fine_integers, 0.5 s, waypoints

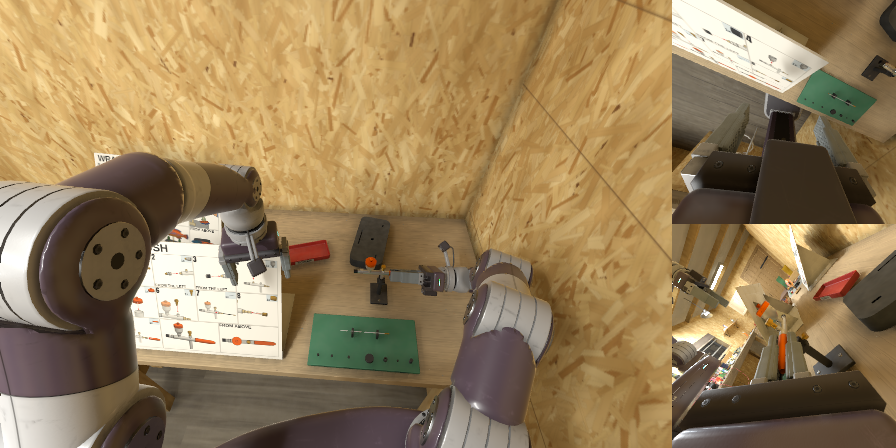R 474 -255 106, 25 97 0, 72 -18 -67, 12. L 407 71 291, 0 0 -100, 0 -100 0, 94. Base. Camera 22 -16 812, 68 -12 -72, -17 -99 0
47368,-25518,10623,-15641,-4746,-8488,1170,40719,7136,29092,-31401,2,37,9400,0,0,0

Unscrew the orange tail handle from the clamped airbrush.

47739,-25612,10480,-13381,-12079,-15102,627,40759,7110,29078,-31412,2,19,9400,45,-32,8
